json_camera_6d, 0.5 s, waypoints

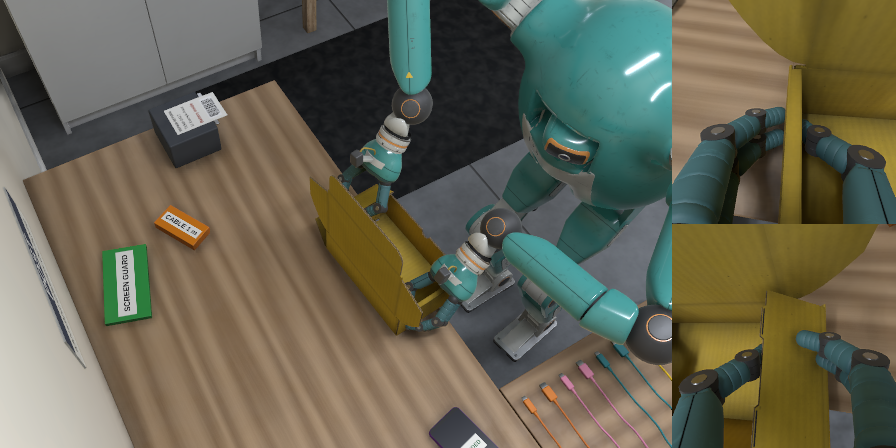R 35 -27 1335, -43 79 43, -63 -60 48, 28, tips 0 -17 143, 12 19 145, -12 38 146. L 141 179 1280, -63 73 26, -60 -67 43, 4, tips 0 16 144, 12 -5 145, -12 -5 145. Base. Camera 1199, 2 -54 -84
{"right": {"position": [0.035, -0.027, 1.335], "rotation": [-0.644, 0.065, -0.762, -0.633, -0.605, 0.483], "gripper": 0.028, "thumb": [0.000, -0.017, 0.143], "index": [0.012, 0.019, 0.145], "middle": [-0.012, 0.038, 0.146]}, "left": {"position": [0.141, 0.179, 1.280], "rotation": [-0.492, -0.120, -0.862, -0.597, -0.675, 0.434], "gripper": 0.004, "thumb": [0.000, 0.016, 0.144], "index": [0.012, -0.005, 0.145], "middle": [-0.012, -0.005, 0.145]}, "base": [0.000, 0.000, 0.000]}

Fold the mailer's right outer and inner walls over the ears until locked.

{"right": {"position": [0.041, -0.055, 1.317], "rotation": [-0.696, 0.112, -0.709, -0.672, -0.450, 0.588], "gripper": 0.033, "thumb": [0.000, -0.026, 0.145], "index": [0.012, 0.025, 0.147], "middle": [-0.012, 0.025, 0.147]}, "left": {"position": [0.141, 0.187, 1.289], "rotation": [-0.488, -0.128, -0.863, -0.601, -0.668, 0.439], "gripper": 0.000, "thumb": [0.000, 0.004, 0.139], "index": [0.012, 0.004, 0.141], "middle": [-0.012, 0.005, 0.141]}, "base": [0.000, 0.000, 0.000]}
